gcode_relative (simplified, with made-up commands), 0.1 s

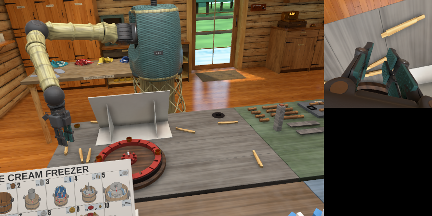R 718 -514 101, 1 0 -100, -87 50 -1, 30. Base. Camera 1705 -115 696, -90 7 -43, 10 99 -5

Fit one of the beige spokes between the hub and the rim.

G91 G1 X-28.1 Y-0.9 Z-0.1 A0.1 B0.1 C1.3 S30.0
